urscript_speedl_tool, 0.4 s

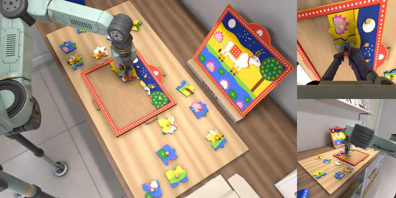R -92 891 607, -1 100 0, 93 1 37, 9. Base. Camera 1764, 0 88 47, 100 0 0

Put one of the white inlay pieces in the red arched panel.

speedl(in_tool([0.000, 0.001, 0.015, 0.00, 0.00, 0.00]), a=5)
rq_move(255)
set_base([0.000, 0.000, 0.000])
